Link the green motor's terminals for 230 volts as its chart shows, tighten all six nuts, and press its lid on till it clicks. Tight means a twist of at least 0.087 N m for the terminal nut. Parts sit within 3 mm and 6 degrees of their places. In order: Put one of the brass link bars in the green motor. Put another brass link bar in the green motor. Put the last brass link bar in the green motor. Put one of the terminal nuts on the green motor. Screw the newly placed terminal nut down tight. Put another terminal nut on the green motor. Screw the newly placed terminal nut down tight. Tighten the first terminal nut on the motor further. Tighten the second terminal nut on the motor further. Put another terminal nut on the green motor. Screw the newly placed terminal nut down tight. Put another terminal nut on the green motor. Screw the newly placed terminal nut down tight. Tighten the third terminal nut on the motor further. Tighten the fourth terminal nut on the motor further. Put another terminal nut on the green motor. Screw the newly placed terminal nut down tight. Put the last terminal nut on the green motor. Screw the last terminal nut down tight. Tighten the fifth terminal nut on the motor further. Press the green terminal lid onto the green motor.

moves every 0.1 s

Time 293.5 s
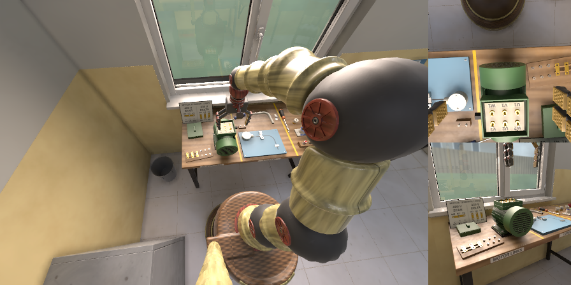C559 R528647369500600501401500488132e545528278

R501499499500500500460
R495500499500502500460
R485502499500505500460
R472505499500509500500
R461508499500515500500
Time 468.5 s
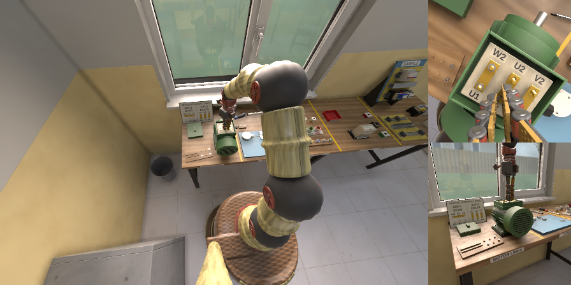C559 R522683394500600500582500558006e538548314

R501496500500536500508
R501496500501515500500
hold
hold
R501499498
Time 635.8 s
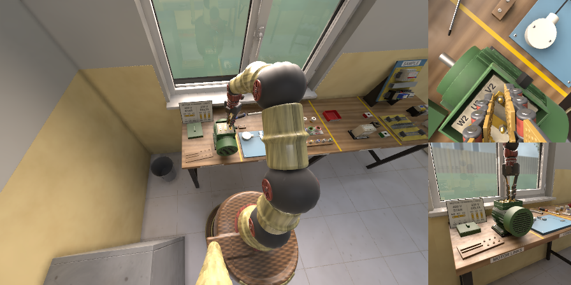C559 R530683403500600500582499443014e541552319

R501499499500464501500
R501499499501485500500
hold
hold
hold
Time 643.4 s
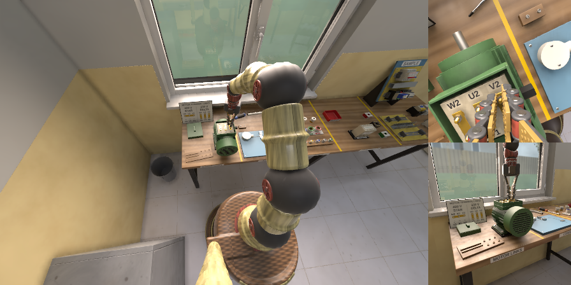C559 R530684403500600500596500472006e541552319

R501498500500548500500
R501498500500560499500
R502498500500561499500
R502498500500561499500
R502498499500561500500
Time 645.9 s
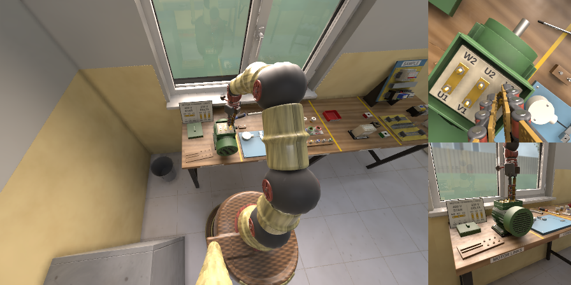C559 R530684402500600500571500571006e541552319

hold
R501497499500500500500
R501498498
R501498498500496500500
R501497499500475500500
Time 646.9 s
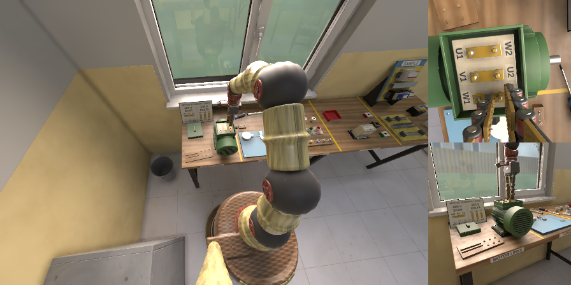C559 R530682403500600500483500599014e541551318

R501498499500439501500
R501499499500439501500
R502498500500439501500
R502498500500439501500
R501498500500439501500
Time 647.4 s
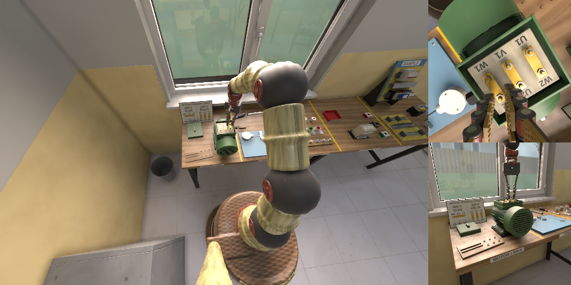C559 R530682403500600500405500530014e541552318

R501499499500439500500
R501499499501439500500
R501499499501440501500
R501498499500440501500
R501498500500439500500
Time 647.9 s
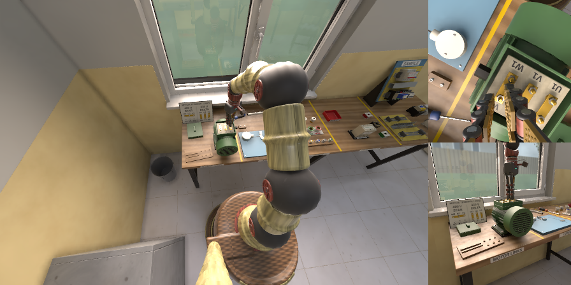C559 R530682403500600500422500438014e541552318

R500498500500439500500
R500499499500439501500
R500499499500439501500
R501500498500439500500
R501501498501439500500
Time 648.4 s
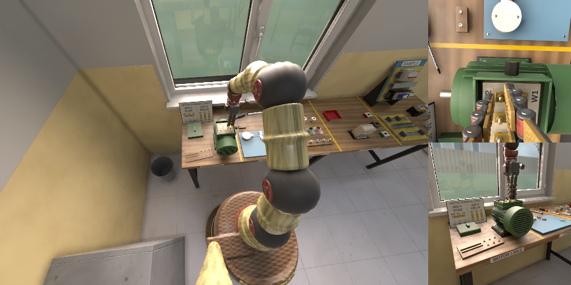C559 R530683403500600500530499405014e541552319

R500501498500439501500
R500500499500439501500
R501500499500443501486
R501500499500464500500
R502499499500486500500
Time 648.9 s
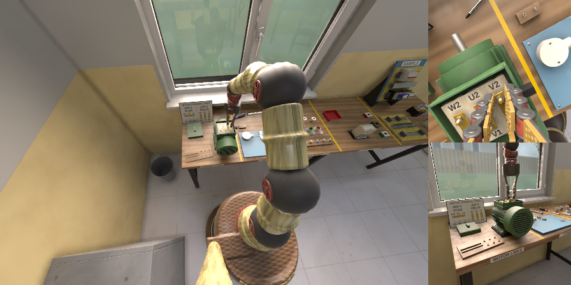C559 R530683403500600499594500467014e541552319

R501498499
hold
hold
hold
hold
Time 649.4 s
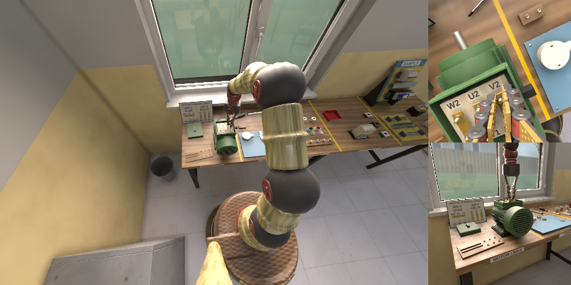C559 R530684403500600499596499472007e541552319

Re500498506
hold
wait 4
R501497499
hold
hold
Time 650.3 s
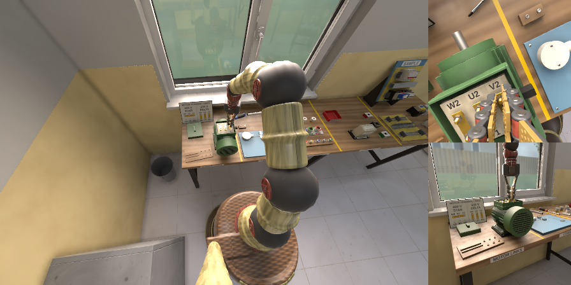C559 R530684403500600499596499472006e541552319

R501496500501524500500
R501496500501548500500
R502496500500559500500
R502496500500560500500
R502496500500561499500
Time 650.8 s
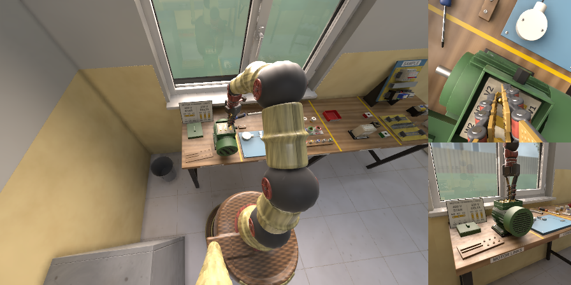C559 R530684403500600500550500414006e541552319

R502496500500561499500
R501496500500561499500
R501497500500561500500
R501496499500560500500
R501496499500560500500
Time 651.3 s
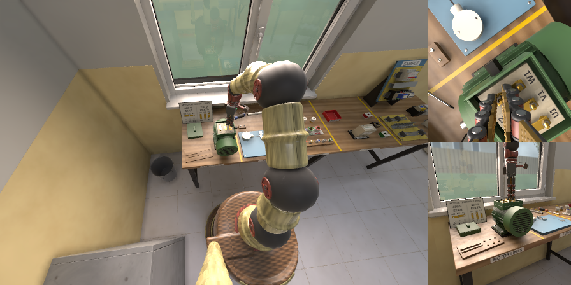C559 R530684403500600500447500415006e541552319

R501496499500561499500
R501496499500561499500
R501496499500560499500
R501497499501560500500
R501497499501561500500
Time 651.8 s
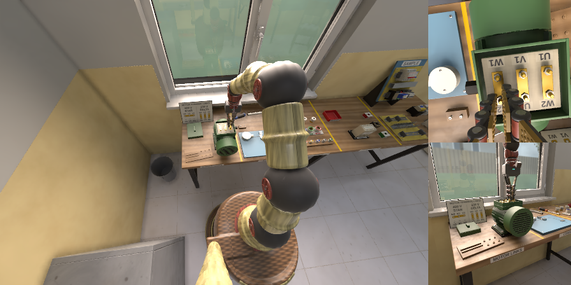C559 R530684402500600500400500507006e541552319

R501497499500561500500
R501497499500561500500
R501497500500561499500
R501497500500561499500
R501497500500560499500
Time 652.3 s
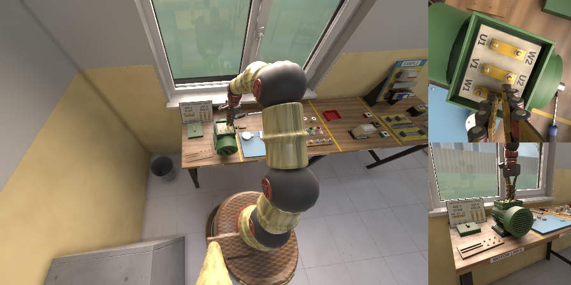C559 R530684402500600499461501592006e541552319

R501497500501560500500
R501497500501559499500
R501497500501553499500
R501497500501546499500
R501497500501538500500
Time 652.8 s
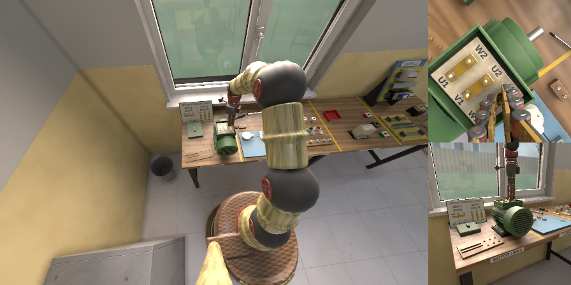C559 R530684402500600500554500584006e541552319

R501496500500531500500
R501496500500525500500
R501497500500519500500
R501497500501511500500
hold
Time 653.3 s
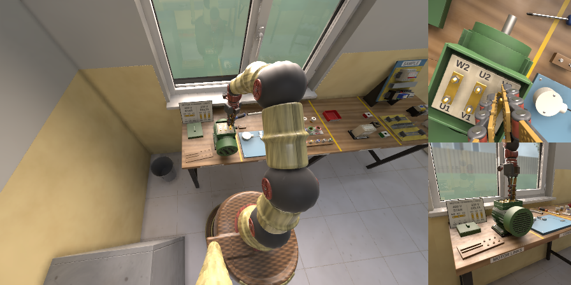C559 R530684402500600499583501556006e541552319

hold
R501497500500510499500
R501497500500518499500
R501497500501515500500
hold
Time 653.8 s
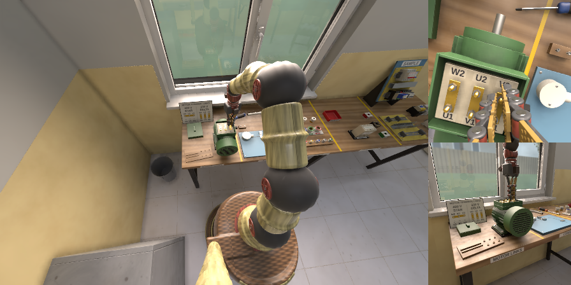C559 R530684402500600499591500542006e541552319

hold
R501497500500504500500
R501497500500507500500
R501497500500506500500
hold
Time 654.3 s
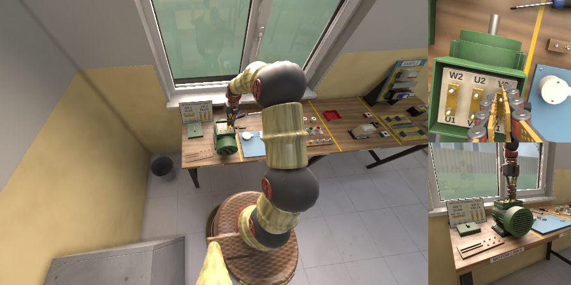C559 R530684403500600499594500534006e541552320

hold
R501497500501500500510
R501497500501500500507
hold
R501497499
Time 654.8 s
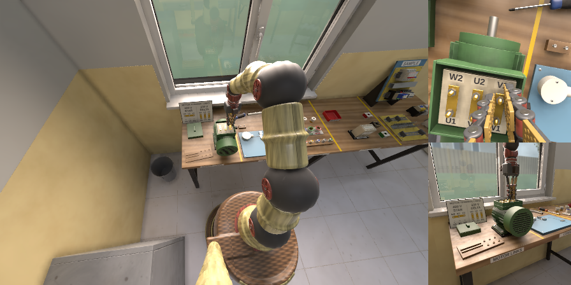C559 R529683403500600500594500534016e541552319

hold
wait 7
R501499499
hold
hold
hold
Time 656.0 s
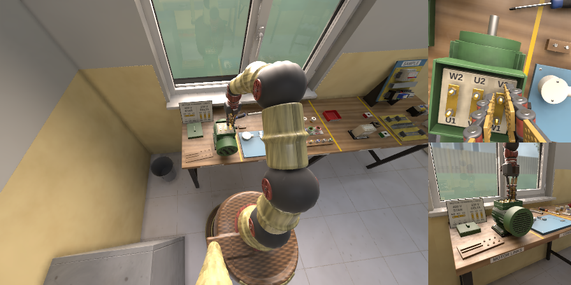C559 R530684403500600500594500534013e541552319

R501494499
R501490499
R501487499
R502489499500498500500
R502492499500488500500
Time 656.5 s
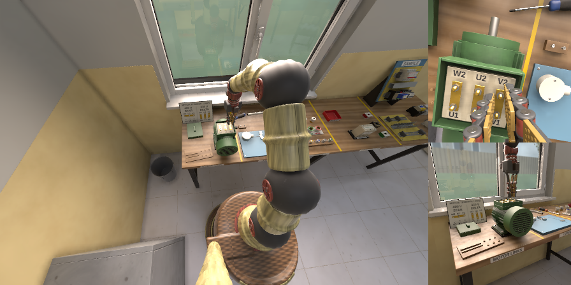C559 R530680403500600500593500536014e541550318

R501495498500476500500
R501497497500468500500
R501498496500464501500
R502499495500460501500
R503499494500457500500
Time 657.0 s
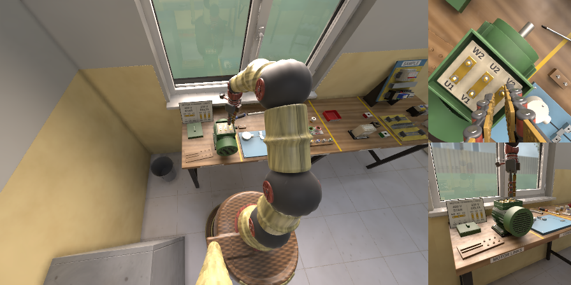C559 R530679401500600500554500584013e541549316

R503498493500455500500
R502498493500454501500
R502499493500453501500
R502499493500452500500
R502498493500452500500
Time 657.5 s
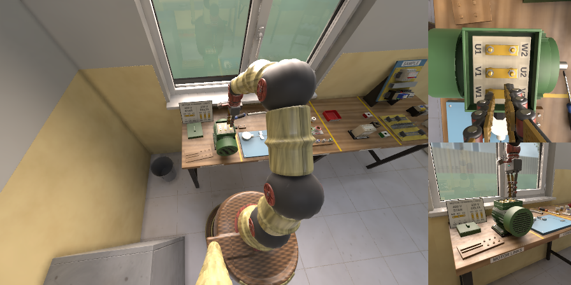C559 R530679398500600500474500596013e542548314

R502498493500452500500
R503499493500454501500
R502499494500456501500
R502498495500459500500
R502498496500461500500
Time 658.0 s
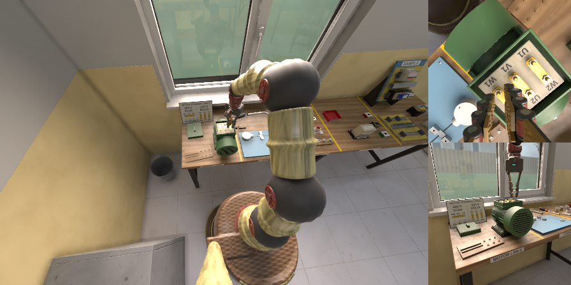C559 R531679396500600500413500549013e542547312

R502499496500465500500
R501499497500470500500
R501498498500481500500
R501498499
hold
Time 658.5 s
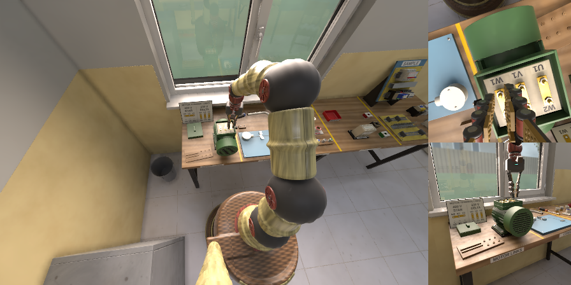C559 R531679395500600500401500515013e542547312

hold
R501503499
R501507499500499500500
R501508499
R501506499
R501504499
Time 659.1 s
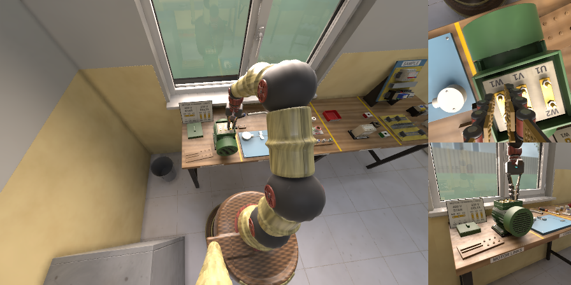C559 R531683395500600500401500514013e542548313

R501502499500500501486
hold
hold
hold
hold
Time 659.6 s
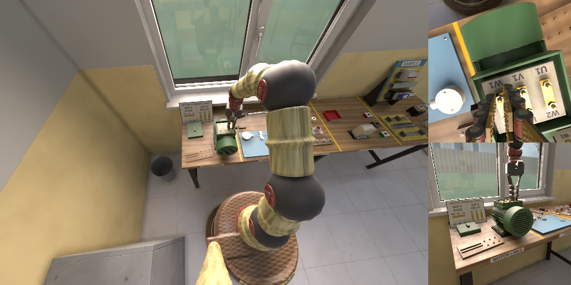C559 R531684395500600500401500514010e542549314

hold
hold
hold
R501498500
hold
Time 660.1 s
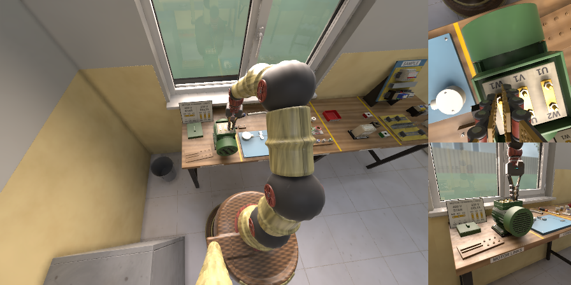C559 R531684395500600499401500514006e542549314

hold
R501498500501510500500
R501499499501519500500
R501499499500522500500
R501499499500520500500
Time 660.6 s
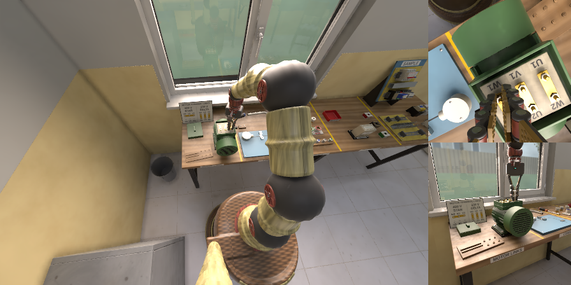C559 R531684395500600500406500533006e542549314

R501499500500517500500
R501499499500513500500
R501499500501508500500
hold
hold
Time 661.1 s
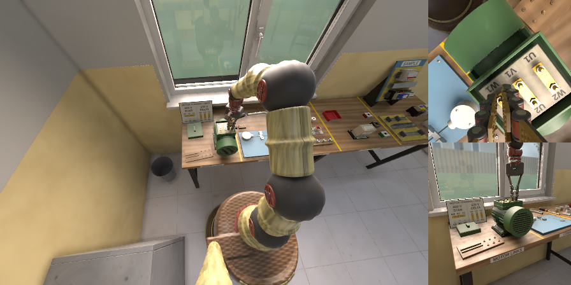C559 R531684395500600500413500550006e542549314

R501499500500511500500
R501499500500520500500
R501499500500516500500
R501499500501507500500
hold
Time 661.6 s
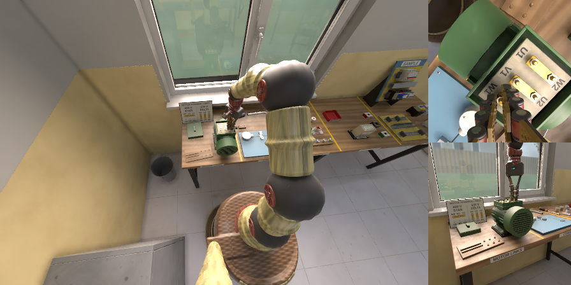C559 R531684395500600500424500565006e542549315

hold
R501499500500511500500
R501499499500520500500
R501499499501517500500
hold
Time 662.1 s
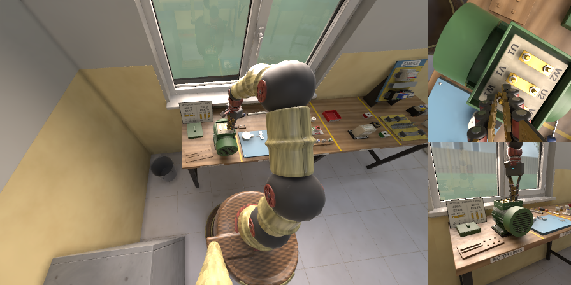C559 R531684395500600500438500579007e542549314

hold
hold
R501499500500501500510
R501499500500501500507
hold
hold
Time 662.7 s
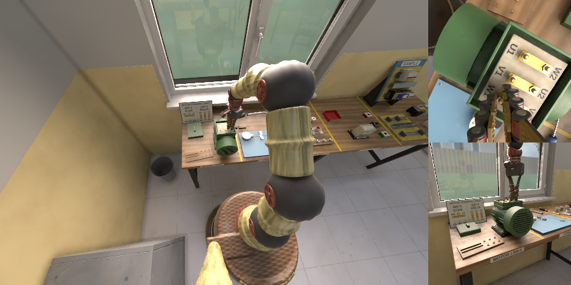C559 R531684395500600500439500579008e542549314

hold
hold
R502499499
hold
hold
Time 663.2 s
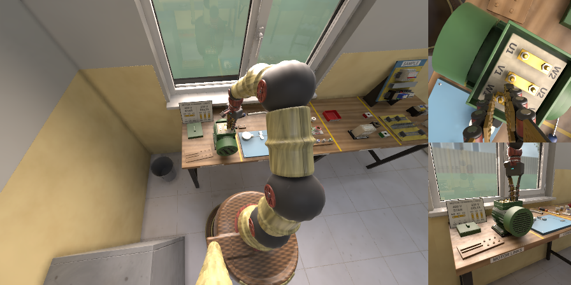C559 R531684395500600500439500579014e542548314

hold
R501495499
R501490499
R501487499
R501487499500499501500
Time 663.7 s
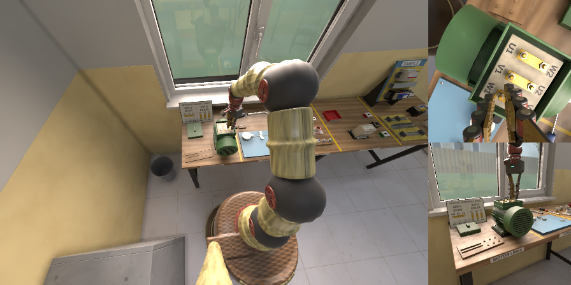C559 R531681395500600500439500579014e542547313

R501491501500495501500
R501495504500491500500
R500499508500488500500
R499499512500486500500
R499499513500485500500
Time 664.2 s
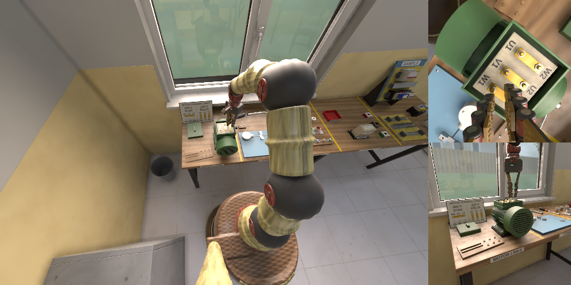C559 R531679399500600500425500566014e542548314

R500499512500486500500
R500498509500487500500
R501498505501489500500
R501498502501493501500
R501498500
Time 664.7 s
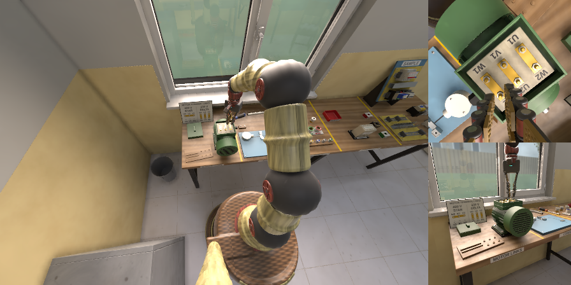C559 R530679402500600500414500551014e542550317

R501499499500500500500
hold
hold
R501502499500499500500
R501506499500498500500
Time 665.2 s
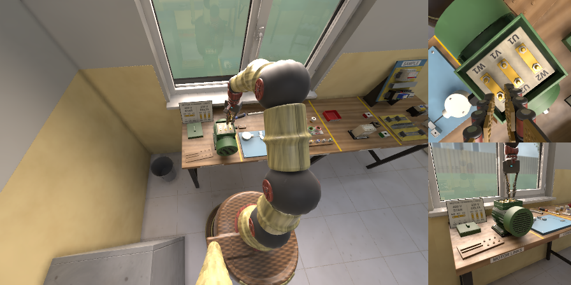C559 R530680403500600500414500551014e541550317

R501508499
R501506499
R501504499
R501502499500500500486
hold
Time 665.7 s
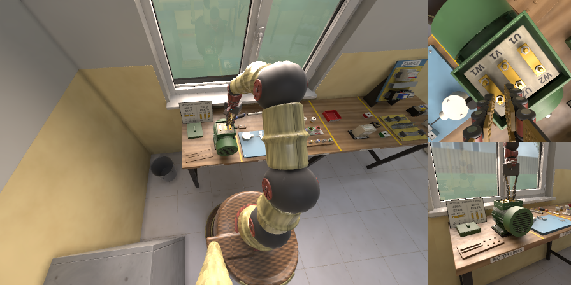C559 R530684403500600500413501550014e541552319

R501499499
hold
hold
hold
hold
